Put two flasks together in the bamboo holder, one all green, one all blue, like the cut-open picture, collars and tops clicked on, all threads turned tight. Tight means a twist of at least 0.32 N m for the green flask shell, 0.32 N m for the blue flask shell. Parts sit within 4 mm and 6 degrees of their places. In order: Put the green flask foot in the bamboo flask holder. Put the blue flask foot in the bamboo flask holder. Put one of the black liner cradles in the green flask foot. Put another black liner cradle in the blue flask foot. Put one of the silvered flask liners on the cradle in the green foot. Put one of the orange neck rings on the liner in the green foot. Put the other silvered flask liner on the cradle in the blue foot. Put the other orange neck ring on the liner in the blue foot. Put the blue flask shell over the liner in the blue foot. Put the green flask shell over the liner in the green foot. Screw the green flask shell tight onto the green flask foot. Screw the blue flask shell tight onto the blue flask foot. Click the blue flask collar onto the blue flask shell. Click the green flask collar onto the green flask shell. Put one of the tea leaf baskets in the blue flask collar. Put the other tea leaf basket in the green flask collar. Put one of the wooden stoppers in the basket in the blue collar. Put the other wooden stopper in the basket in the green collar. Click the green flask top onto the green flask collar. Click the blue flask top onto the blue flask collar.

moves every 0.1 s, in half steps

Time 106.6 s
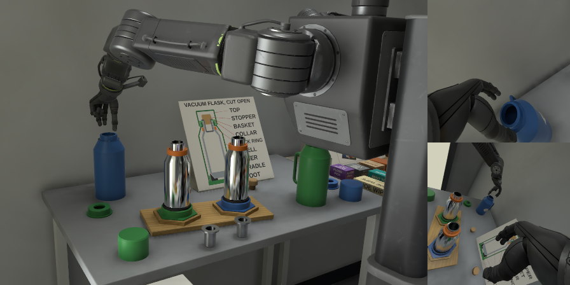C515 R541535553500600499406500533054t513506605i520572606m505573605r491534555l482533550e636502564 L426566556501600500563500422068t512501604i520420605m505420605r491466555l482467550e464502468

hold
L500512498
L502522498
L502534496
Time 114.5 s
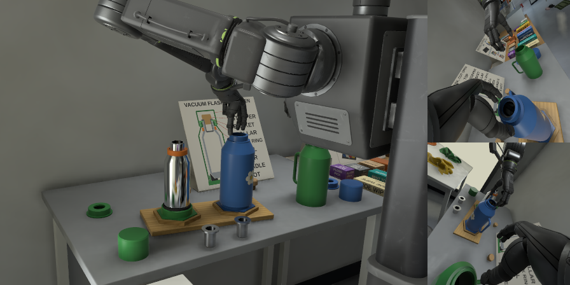C515 R569555555500600500401500487068t513499605i520580605m505579605r491534555l482533550e663508547 L515558528501600500458500409057t513496605i520426606m505426606r492464548l482465544e460487455

R588580503502456500500 L380466433500458500500t500507500i499493500m500493500r500502506l501502505e465486376
R552568500 L365470425500452500500r500500504l500501502e469496362
R522546498500488498500 L358474420500448500500r500500503l500502503e476504353
L356474420500446500500t500499500r500500502l500501502
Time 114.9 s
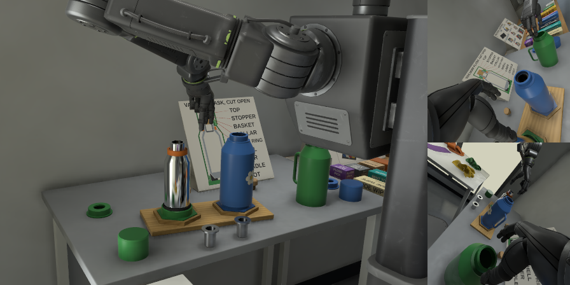C515 R578565556499600500404500472068t513499605i520580605m505579605r491534555l482533550e669508541 L494554516501600501483501401067t513501605i520421606m505421606r492465553l482467547e455486434

L356474420498446502500
L358472420498446502500r500500502l500500501e500538365
L358472420498448502500l500500501
L358474420498448502500r500500501l500500501
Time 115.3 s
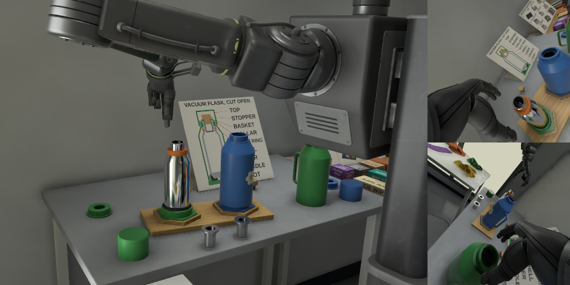C515 R578566556500600500404500472068t513499605i520580605m505579605r491534555l482533550e668508541 L471549505501600501512501401066t513500605i520421606m505421606r492466555l482468549e454491412

L361476423498448502500
L371476428498452502500
L396480441500460502500
L422484455500472502500
